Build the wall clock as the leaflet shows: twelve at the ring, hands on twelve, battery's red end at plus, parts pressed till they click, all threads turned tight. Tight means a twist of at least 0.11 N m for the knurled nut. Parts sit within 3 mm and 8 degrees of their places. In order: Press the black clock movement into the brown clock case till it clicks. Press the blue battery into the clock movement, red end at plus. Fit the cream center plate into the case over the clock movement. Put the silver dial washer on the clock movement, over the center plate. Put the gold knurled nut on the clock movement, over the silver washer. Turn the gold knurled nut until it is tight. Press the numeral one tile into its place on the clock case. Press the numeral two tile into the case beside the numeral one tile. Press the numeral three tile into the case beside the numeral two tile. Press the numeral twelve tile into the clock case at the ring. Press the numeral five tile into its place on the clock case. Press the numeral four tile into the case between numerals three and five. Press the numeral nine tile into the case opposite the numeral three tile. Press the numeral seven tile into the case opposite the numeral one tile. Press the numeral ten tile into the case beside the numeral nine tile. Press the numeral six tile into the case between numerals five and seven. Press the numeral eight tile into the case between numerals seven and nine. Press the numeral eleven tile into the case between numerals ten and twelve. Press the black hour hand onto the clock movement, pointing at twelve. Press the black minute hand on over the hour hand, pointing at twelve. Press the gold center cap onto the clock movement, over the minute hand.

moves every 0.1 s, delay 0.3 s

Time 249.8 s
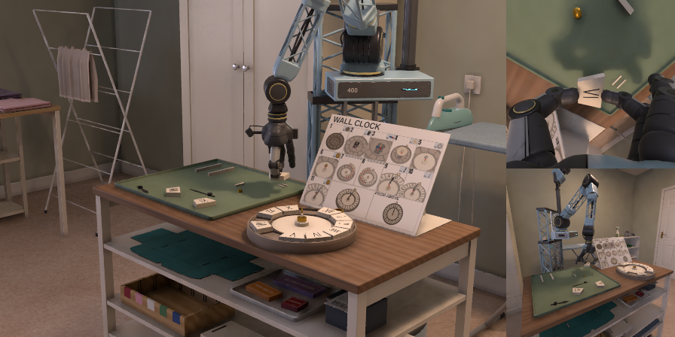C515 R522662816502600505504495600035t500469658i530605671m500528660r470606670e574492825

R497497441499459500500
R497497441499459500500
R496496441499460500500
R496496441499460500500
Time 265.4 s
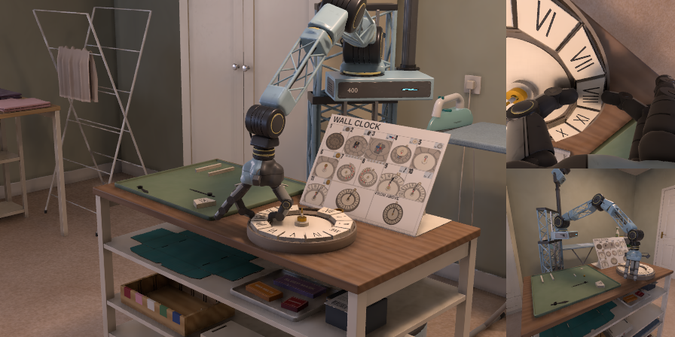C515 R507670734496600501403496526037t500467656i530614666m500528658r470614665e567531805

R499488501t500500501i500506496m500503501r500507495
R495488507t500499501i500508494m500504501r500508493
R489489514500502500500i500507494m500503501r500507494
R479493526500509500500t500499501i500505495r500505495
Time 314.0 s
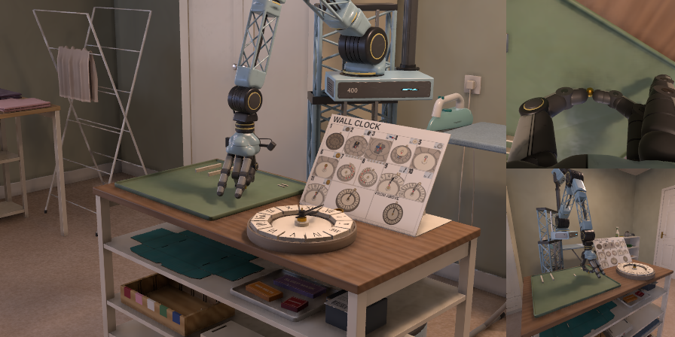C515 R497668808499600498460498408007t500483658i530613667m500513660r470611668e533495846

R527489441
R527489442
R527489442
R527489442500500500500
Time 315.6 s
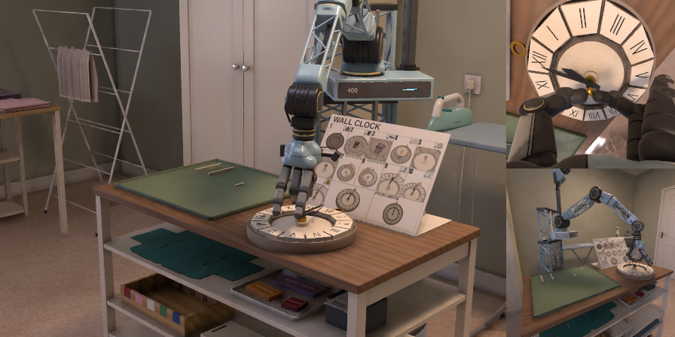C515 R535655726499600500460500408007t500483658i530613667m500513660r470611667e568516811

hold
R500500500
hold
hold
R500500501
R500500502
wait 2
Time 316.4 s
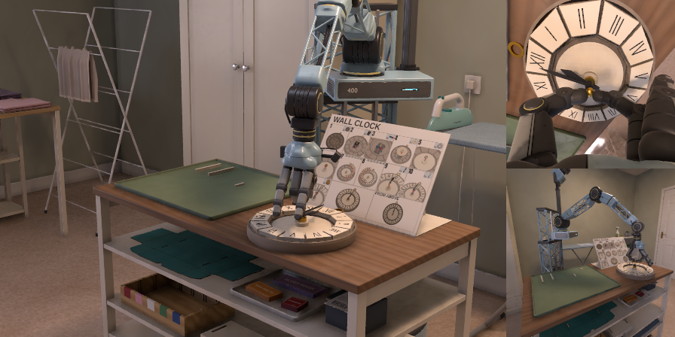C515 R535656726499600500460499408007t500483658i530613667m500513660r470611667e568516811

hold
R501501500
R501502501
R500502501
R500503501
R500503501
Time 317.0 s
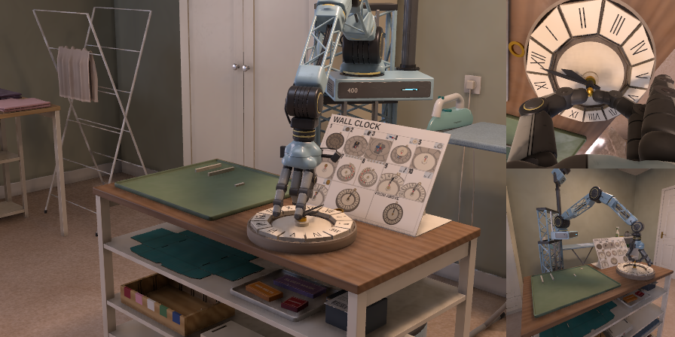C515 R535656726499600500460499408007t500483658i530613667m500513660r470611667e568515811

R500504500
R500503500
R500500500
hold
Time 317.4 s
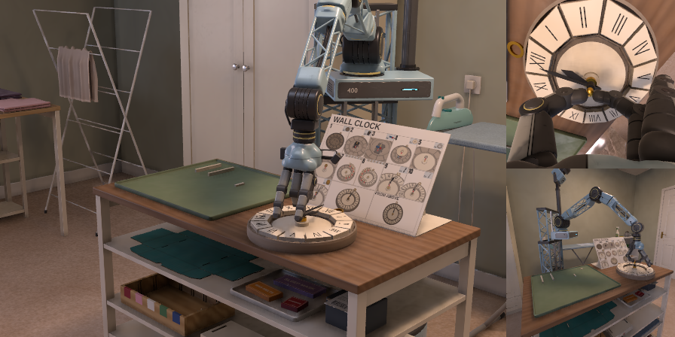C515 R535657727499600500460499408007t500483658i530613667m500513660r470611667e568516811

hold
hold
hold
hold
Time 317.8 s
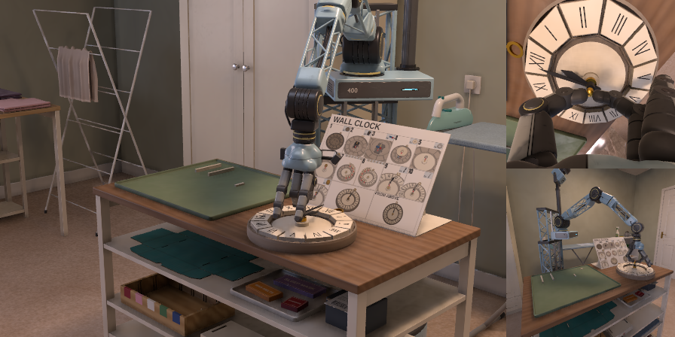C515 R535657727499600500460499408007t500483658i530613667m500513660r470611667e568516811

R500499501
R500497501
R500496500
R500497500
R500498500
R500498500
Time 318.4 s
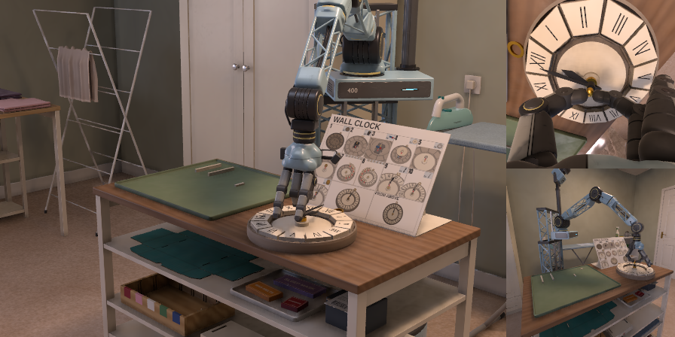C515 R535656727499600500460499408007t500483658i530613667m500513660r470611667e568515812

R500498500
R500498500
hold
hold
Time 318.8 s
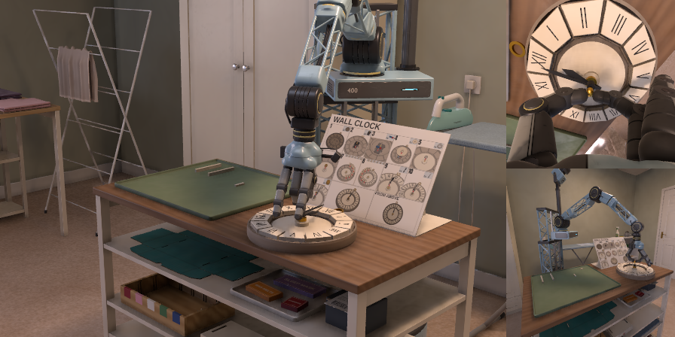C515 R535656727499600500460499408007t500483658i530613667m500513660r470611667e568515812

hold
R500501499
hold
R500501499
hold
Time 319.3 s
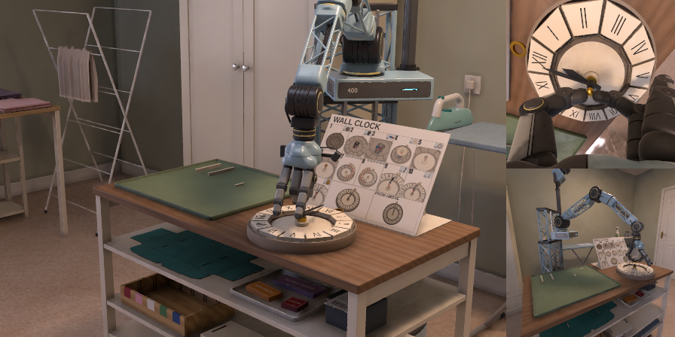C515 R535655727499600500460499408007t500483658i530613667m500513660r470611667e568515812

hold
hold
R499502500
R499504500
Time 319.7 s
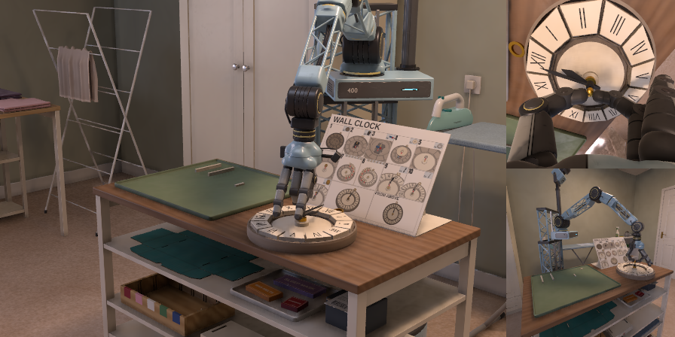C515 R535656726499600500460499408007t500483658i530613667m500513660r470611667e568515811

R499504500t500503498m500498499r500500501
R500503500
R500504500
R500504500
R500504500t500502499r500501499
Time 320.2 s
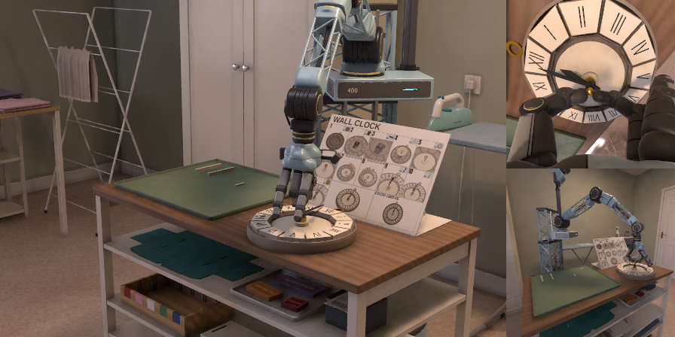C515 R535657726499600500460500408007t500483658i530613667m500513660r470612667e568516811

R500500500
hold
Rr500499500
hold
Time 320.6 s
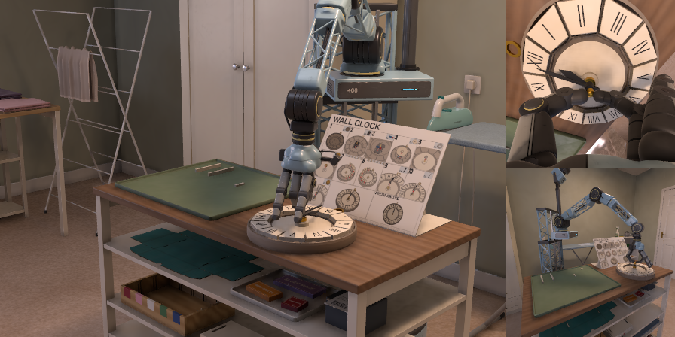C515 R535658726499600500460499408007t500484657i530613667m500514660r470611668e568517811

hold
hold
R501498500
R502497500
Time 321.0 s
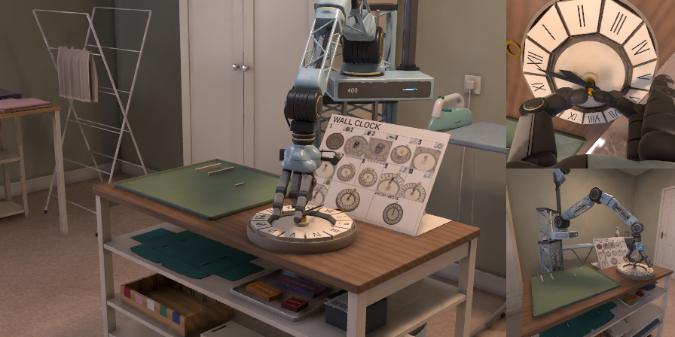C515 R535658726499600500460499408007t500484657i530613667m500514660r470610668e568517811

R502497500
R501497501
hold
R500498500
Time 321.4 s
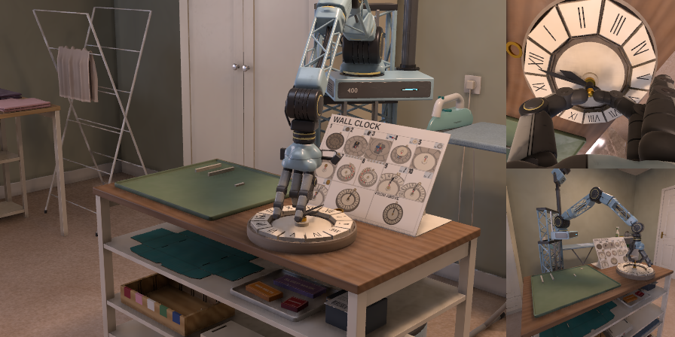C515 R535657726499600500460499408007t500484657i530613667m500514660r470610668e568516811

R500498500
hold
hold
hold
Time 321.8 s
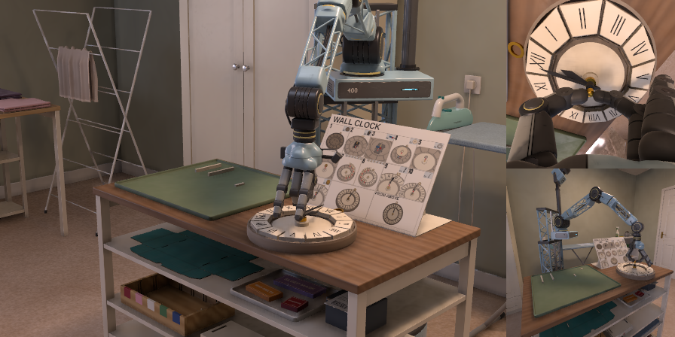C515 R535656726499600500460499408007t500484657i530613667m500514660r470610668e568516811

R499500500
R499500501
R499500501
hold
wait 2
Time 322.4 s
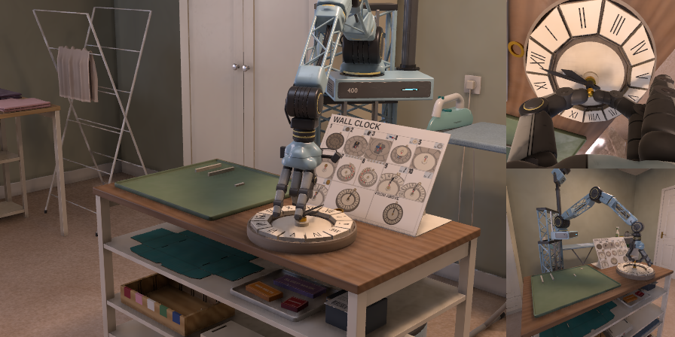C515 R535656726499600500460499408007t500484657i530613667m500514660r470610668e568515811

R500501500
R500503501
R500504501
R500504500
R500504500
R500504500
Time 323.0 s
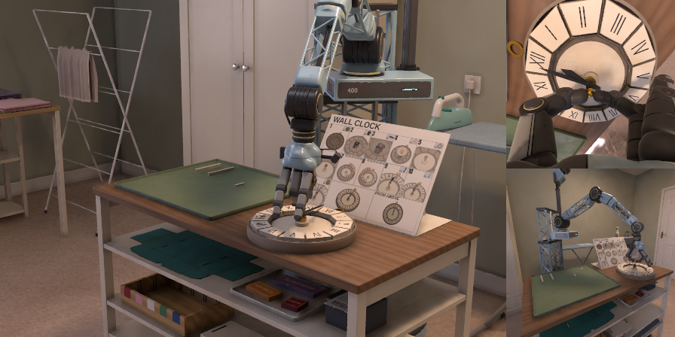C515 R535657727499600500460500408007t500484657i530613667m500514660r470610668e568516811

hold
hold
hold
R500503500
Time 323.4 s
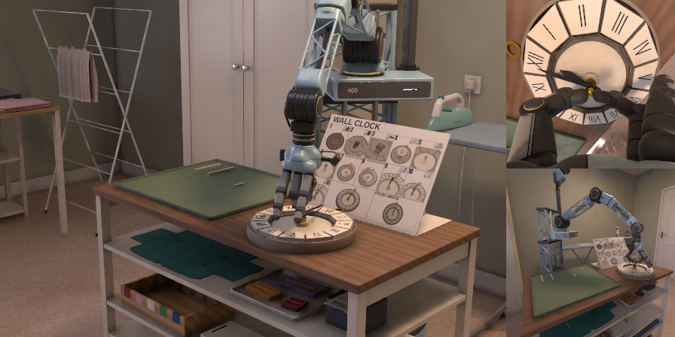C515 R535658726499600500460500408007t500484657i530613667m500514660r470610668e568517811

R500505500
R500506500
R500507501
R500507501
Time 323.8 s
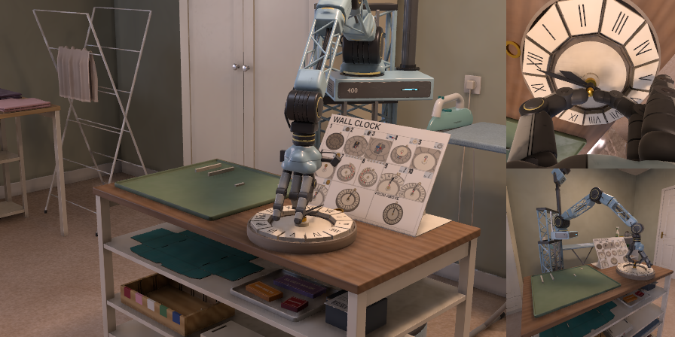C515 R535659726499600500460499408007t500484657i530613667m500514660r470610668e568517811

hold
hold
R500503500t500501500i500502499m500498500
R500501501t500500501i500501500m500499500
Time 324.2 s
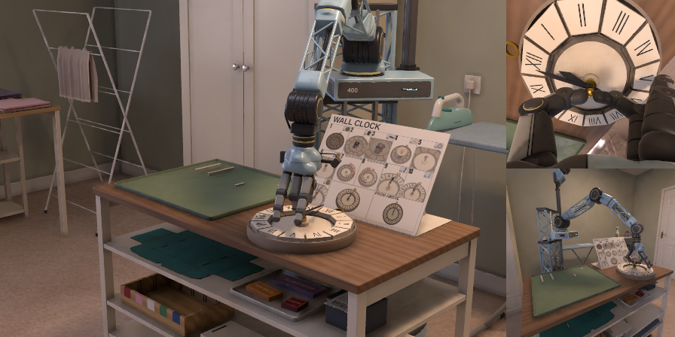C515 R535659726499600499460499408007t500484657i530613667m500514659r470610668e568518810

R500498501t500499500m500501500
R500495501
R500489500t500498500m500502500
R500484500t500499500i500502499m500501500r500502499
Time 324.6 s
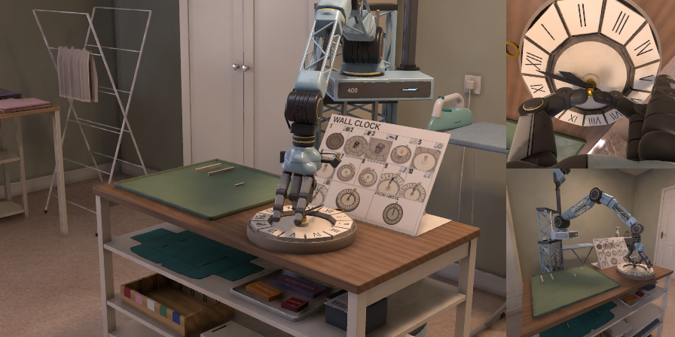C515 R535659727499600500460499408008t500483657i530614666m500514659r470610668e568517811

R500480501t500496500i500507495m500504500r500508495
R501475503t500493501i500507494m500507501r500510493
R503466510t500490501i500508493m500510501r500510492
R506458518t500488501i500505496m500512501r500507494
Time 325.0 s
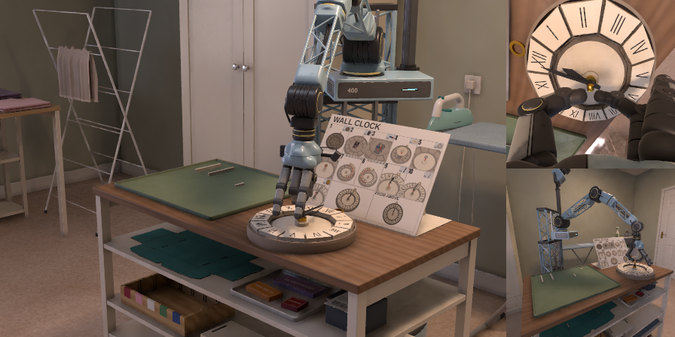C515 R535653727499600500460499408011t500482657i530615666m500516659r470613666e568513813

R509458527t500490500i500509492
R510464532501500499500i500508493m500506500
R508475527i500505496
R505485518i500503497r500501499
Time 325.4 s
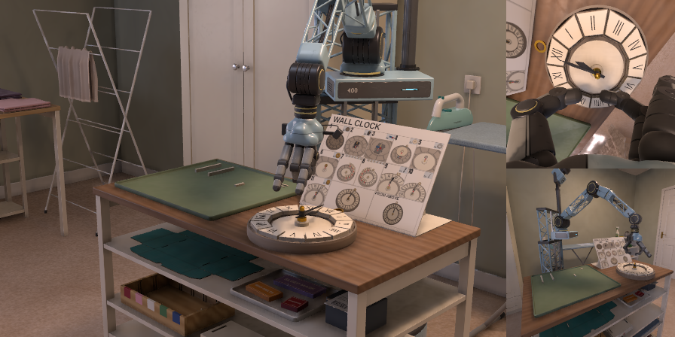C515 R537637734499600499460499408034t500471658i530620661m500528660r470623658e572498821

R504493509i500501499
R502496504
R501498502
hold
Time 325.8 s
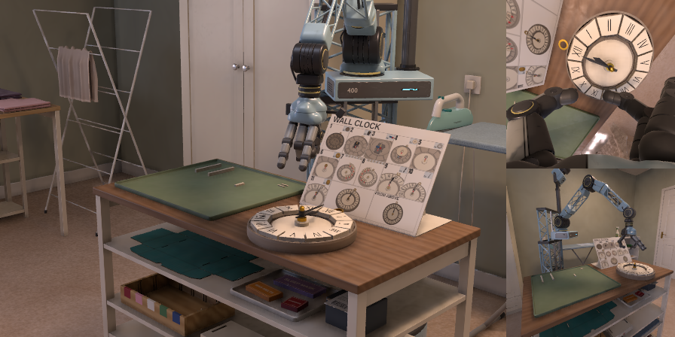C515 R540629743499600499460499408040t500467657i530625657m500530660r470624657e574489828

hold
hold
hold
hold
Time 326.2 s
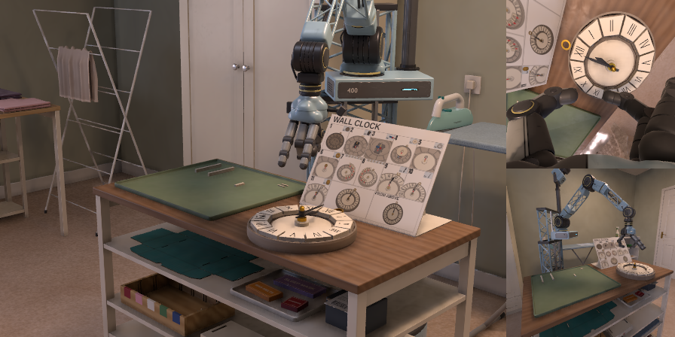C515 R540628743500600500460500408040t500467657i530625657m500530660r470624657e574488828

hold
hold
hold
hold
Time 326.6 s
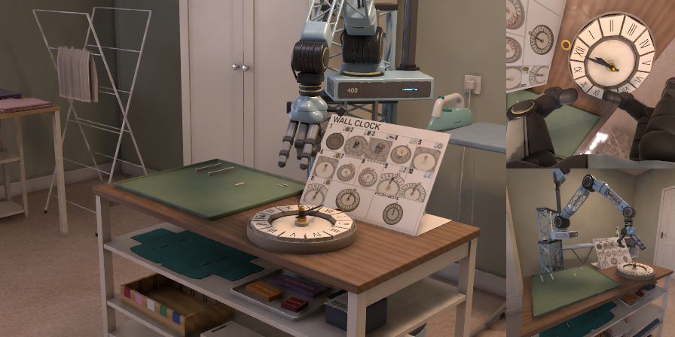C515 R540628743500600500460500408040t500467657i530625657m500530660r470624657e574488828

hold
hold
hold
hold
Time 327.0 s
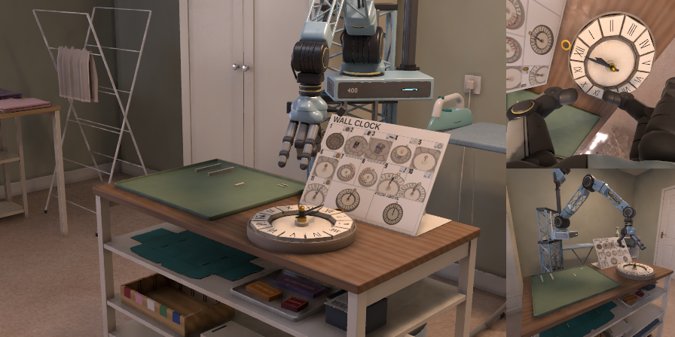C515 R540628743500600500460500408040t500467657i530625657m500530660r470624657e574488828

done
